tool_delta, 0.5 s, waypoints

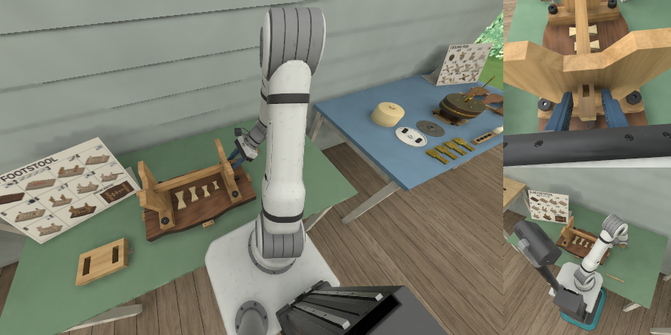R -87 592 451, -65 70 -28, -40 0 92, 38. Base. Camera 777, 0 81 59, 100 0 0

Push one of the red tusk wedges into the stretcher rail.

R508509458500496500500
